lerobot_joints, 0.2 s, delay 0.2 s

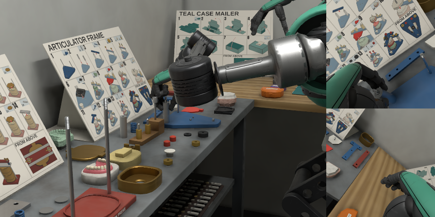R joints -30 60 83 121 87 -97 1, 328 -498 231, 0 0 -100, 100 0 0, 96, tips 15 -12 123, 21 106 124, 4 106 125, -13 107 122, -28 104 102. L joints 86 22 -81 104 39 -88 78, 533 -30 66, 4 -1 -100, -100 1 -4, 11, tips 15 -35 124, 24 -61 126, 6 -62 126, -10 -43 56, -22 -41 51. Torso joints 198. Base. Camera -33 1378 479, 37 -89 -27, -93 -38 -1
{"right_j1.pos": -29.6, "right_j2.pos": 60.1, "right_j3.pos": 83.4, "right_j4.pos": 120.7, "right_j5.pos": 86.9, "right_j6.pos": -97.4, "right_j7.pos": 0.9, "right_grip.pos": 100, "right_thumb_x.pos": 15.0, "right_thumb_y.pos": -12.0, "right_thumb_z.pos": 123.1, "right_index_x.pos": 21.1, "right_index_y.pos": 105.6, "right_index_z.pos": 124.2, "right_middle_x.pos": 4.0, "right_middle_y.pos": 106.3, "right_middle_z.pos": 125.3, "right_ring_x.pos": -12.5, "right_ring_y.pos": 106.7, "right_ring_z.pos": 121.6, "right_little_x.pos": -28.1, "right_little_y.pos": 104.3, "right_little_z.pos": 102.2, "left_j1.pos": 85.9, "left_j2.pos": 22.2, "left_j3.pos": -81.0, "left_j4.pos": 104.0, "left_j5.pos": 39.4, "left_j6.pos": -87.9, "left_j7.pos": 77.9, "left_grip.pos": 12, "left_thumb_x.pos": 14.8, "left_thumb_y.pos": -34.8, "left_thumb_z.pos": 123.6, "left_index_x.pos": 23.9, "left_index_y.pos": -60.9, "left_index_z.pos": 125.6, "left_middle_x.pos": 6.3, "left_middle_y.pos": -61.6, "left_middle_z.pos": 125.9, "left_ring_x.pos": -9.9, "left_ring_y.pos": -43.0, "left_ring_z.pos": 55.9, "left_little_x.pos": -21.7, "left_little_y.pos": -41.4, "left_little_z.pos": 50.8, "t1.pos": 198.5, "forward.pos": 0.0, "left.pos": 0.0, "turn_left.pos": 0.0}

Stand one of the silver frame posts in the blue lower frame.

{"right_j1.pos": -29.6, "right_j2.pos": 60.0, "right_j3.pos": 83.4, "right_j4.pos": 120.6, "right_j5.pos": 86.9, "right_j6.pos": -97.4, "right_j7.pos": 0.8, "right_grip.pos": 100, "right_thumb_x.pos": 14.9, "right_thumb_y.pos": -12.0, "right_thumb_z.pos": 123.1, "right_index_x.pos": 21.1, "right_index_y.pos": 105.6, "right_index_z.pos": 124.3, "right_middle_x.pos": 3.9, "right_middle_y.pos": 106.3, "right_middle_z.pos": 125.3, "right_ring_x.pos": -12.6, "right_ring_y.pos": 106.7, "right_ring_z.pos": 121.6, "right_little_x.pos": -28.2, "right_little_y.pos": 104.3, "right_little_z.pos": 102.2, "left_j1.pos": 85.8, "left_j2.pos": 21.8, "left_j3.pos": -80.9, "left_j4.pos": 103.3, "left_j5.pos": 39.6, "left_j6.pos": -87.7, "left_j7.pos": 77.6, "left_grip.pos": 0, "left_thumb_x.pos": 15.5, "left_thumb_y.pos": -46.1, "left_thumb_z.pos": 119.6, "left_index_x.pos": 21.9, "left_index_y.pos": -49.3, "left_index_z.pos": 121.3, "left_middle_x.pos": 6.3, "left_middle_y.pos": -52.7, "left_middle_z.pos": 121.6, "left_ring_x.pos": -10.0, "left_ring_y.pos": -43.3, "left_ring_z.pos": 55.8, "left_little_x.pos": -21.0, "left_little_y.pos": -40.6, "left_little_z.pos": 51.4, "t1.pos": 198.4, "forward.pos": -0.2, "left.pos": 0.0, "turn_left.pos": 0.0}
